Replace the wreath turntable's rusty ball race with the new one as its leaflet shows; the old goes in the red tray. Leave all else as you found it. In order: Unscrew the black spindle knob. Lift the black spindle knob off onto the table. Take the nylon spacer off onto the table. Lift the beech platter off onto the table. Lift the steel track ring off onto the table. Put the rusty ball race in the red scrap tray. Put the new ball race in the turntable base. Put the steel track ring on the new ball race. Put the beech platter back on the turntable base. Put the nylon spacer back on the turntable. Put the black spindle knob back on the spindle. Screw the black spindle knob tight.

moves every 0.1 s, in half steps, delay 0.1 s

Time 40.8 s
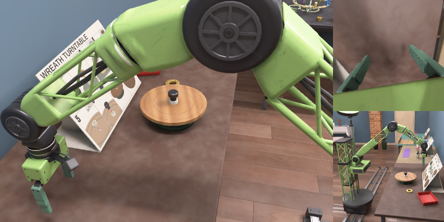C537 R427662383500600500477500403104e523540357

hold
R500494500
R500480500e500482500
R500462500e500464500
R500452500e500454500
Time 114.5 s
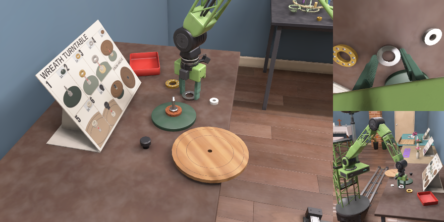C537 R519676508501600501578500438058e572521462

hold
hold
hold
R500484500
R499466496500500500505
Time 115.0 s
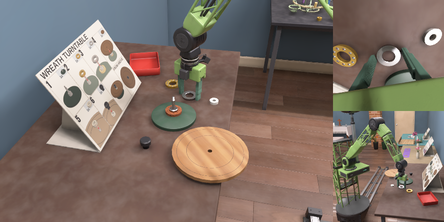C537 R519676508501600501578500438067e572521462

R491448479500496500500
R481440462500494500500
R471442443500490500500
R466448431500488500500
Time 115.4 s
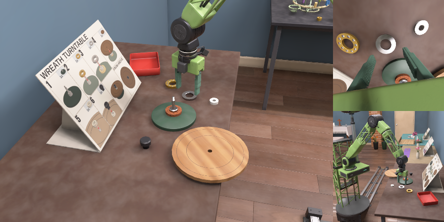C537 R516665502500600501580500440072e574515456

R462458422498488500500
R463460420498488500500
R463466425500488500500
R468470432500488500500
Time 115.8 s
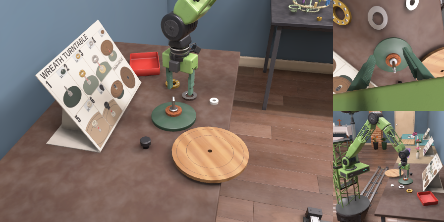C537 R508656486501600500585500448072e574509443

R476476448500492500500
R482484465498494500500
R490492483
R497496495
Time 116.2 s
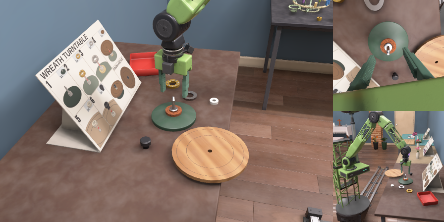C537 R503651476501600500588499453072e573506435

hold
hold
R500518500
R500536500
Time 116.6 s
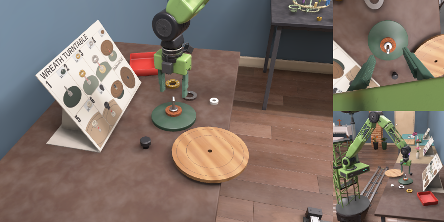C537 R503651476501600500588499453072e573506435

R498556501
R500564500
R500560500
R500546500
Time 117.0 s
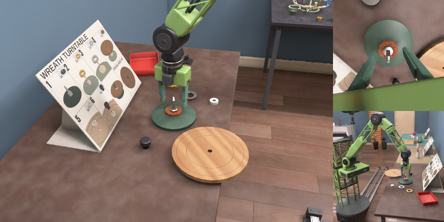C537 R503663476501600500588499453072e568511438

R500532500
R500524500
R500514500
R500510500
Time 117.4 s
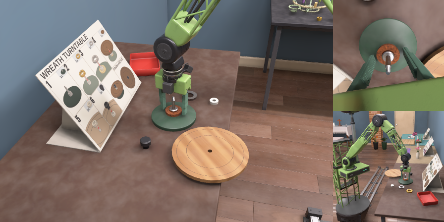C537 R503670476501600500588499453072e564515440

hold
hold
R500498500500500500460
R500500500500500500460
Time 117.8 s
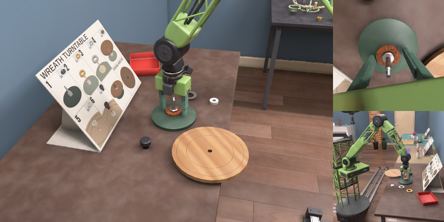C537 R503671476501600500588499453072e563516440

R500500500500500500460
R500500500500500500460
R500500500500500500490
R500500500500500500490
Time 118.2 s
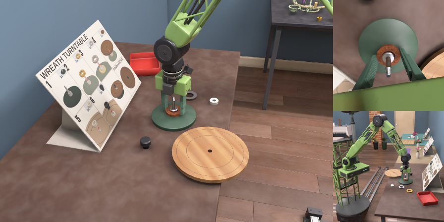C537 R503671476501600500588499453057e563516440

R500500500500500500490
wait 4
R500480500
R500456500
R500430500
R500414502
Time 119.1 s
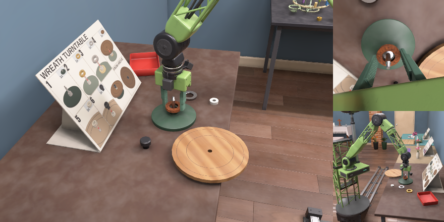C537 R503664476501600500588499453057e565513439

R499404506
R494408517500502500500
R481440551500504500500
R471474583500506500500
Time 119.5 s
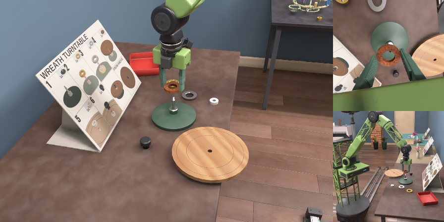C537 R502645478501600500588500452057e574505435

R466506603500508500500
R466516603500508500500
R466522603502508500500
R464524602502508500500
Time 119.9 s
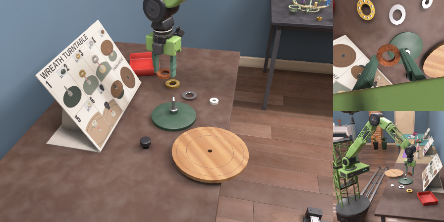C537 R495646500501600500585499448057e571512445

R466524603502508500500
R465524605501508502500
R466524603501506502500
R466524603500506500500
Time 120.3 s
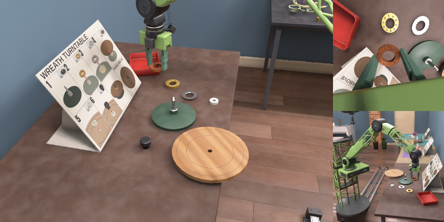C537 R487651522501600500582499443057e565525459

R464524602500508500500
R464526602502508500500
R466524601502508500500
R466524601502508500500
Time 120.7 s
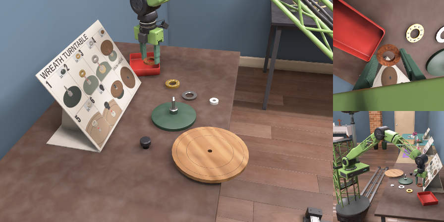C537 R480656544501600500579499438057e560542473

R467524599501508502500
R469520591501506502500
R474516572500504500500
R483512549500504500500
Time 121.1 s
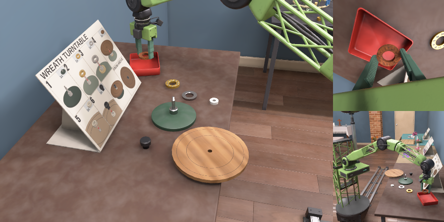C537 R473660564501600500576499434057e555564486

R492506525
hold
hold
hold
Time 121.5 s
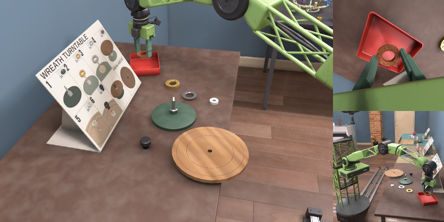C537 R472662568501600500575499433057e553574490

R501516502
R501536502
R501550502
R500548500
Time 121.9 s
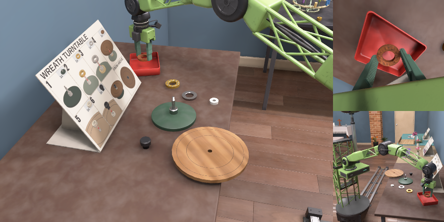C537 R472667569501600500575499433057e553575491

R500540500
R500530500
R500516500
R500508500
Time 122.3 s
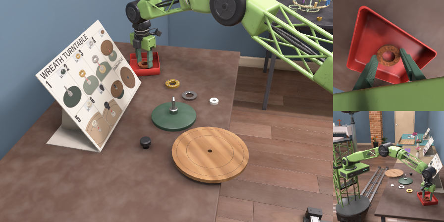C537 R472674569501600500575499433057e552579492

hold
hold
R500500500500500500511
hold
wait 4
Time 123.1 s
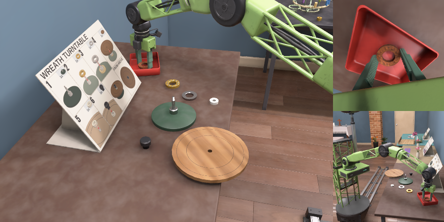C537 R472675569501600500575499433059e552579492

hold
hold
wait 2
R500480500
R500458498
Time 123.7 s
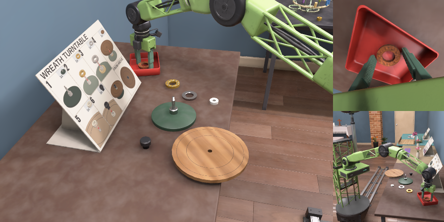C537 R472675569501600500575499433068e552579492

R503430495
R509422488500500500504
R527440466
R546472441500498500500
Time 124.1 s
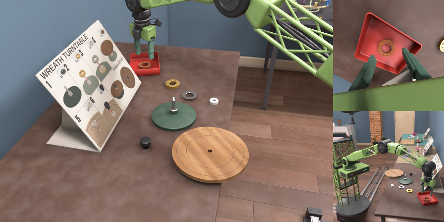C537 R473661567500600500575500433071e554572490

R559498424
R564510417500498500500
R567518416
R567520416
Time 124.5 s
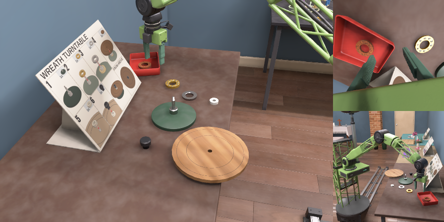C537 R486661550500600501576500434072e561549481

R564522419499498498500
R560522425
R548522440500498500500
R534518457500498500500
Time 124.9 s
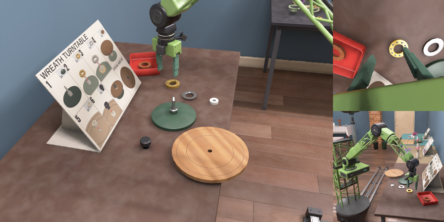C537 R499666534500600500576500435072e567534472

R517512475
R507506489
hold
hold
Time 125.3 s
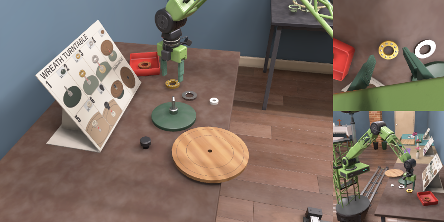C537 R503668529500600501577500436072e568530470

R500518502
R500534500
R500538500
R500528500
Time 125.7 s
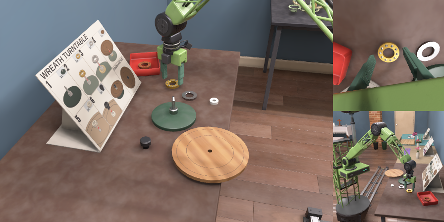C537 R502673529501600500577500436072e567532471

R502518500
R500512500
R500504500
hold
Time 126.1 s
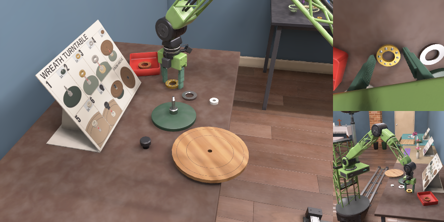C537 R503676529501600500577500436072e566535472

R500500500500500500460
R500500500500500500460
R500502500500500500460
R500502500500500500460
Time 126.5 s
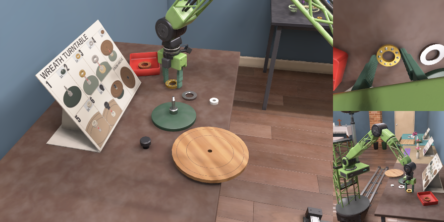C537 R503676529501600500577500436057e566535472

R500500500500500500490
R500500500500500500490
R500500500500500500490
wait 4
R500484500
R500462500
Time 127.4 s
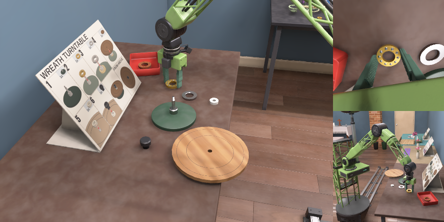C537 R503676529501600500577500436057e566535472

R500436500
R500422494
R500424469500496500500
R500436442500494500500
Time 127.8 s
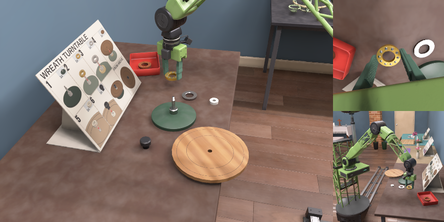C537 R503664529501600500577500436057e569529468

R502456420500492500500
R501472407500490500500
R499486399498488500500
R501492397498488500500
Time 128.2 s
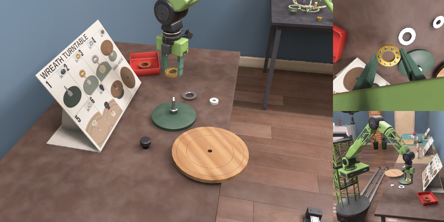C537 R503654513500600501580501440057e572518457

R501492399500488500500
R501492399500490500500
R499492405498490500500
R501494416498490500500
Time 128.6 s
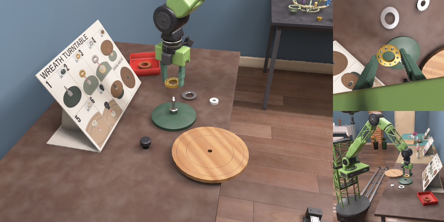C537 R503653491500600501585501447057e573510444

R500496434498492500500
R501496455
R500500477500498500500
R500498492500498500500
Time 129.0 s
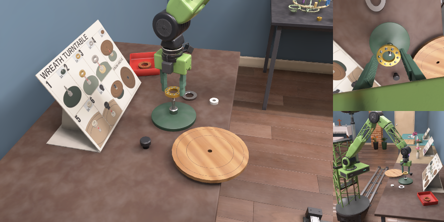C537 R503652477500600500588500452057e573506436

hold
hold
R500516502
R500536502
